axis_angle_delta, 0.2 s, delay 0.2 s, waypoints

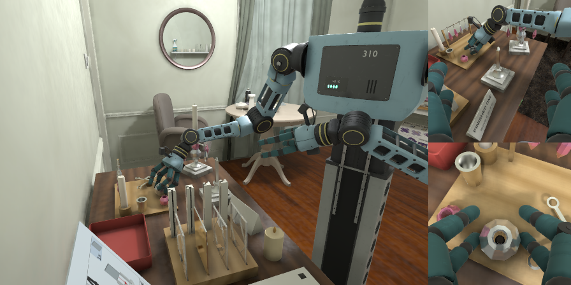R 465 -507 833, 70 -1 -71, -1 -100 0, 42, tips 19 -29 131, 19 29 131, -19 31 131, -19 -31 131. L 286 -132 1054, 8 -92 -37, -100 -9 0, 112, tips 19 66 131, 19 -66 131, -19 -66 131, -19 66 131. Base. Camera 926 262 1306, -66 -68 -32, -71 70 0

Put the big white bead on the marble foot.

right position: -0.3 0.3 3.9; gripper: 4.2; thumb: 0.0 0.0 -0.1; index: 0.0 0.0 0.0; middle: 0.0 -0.4 0.0; ring: 0.0 0.3 0.0
left position: 0.0 0.0 0.0; index: 0.0 0.0 0.0; middle: 0.0 0.0 0.0
base: 0.0 0.0 0.0
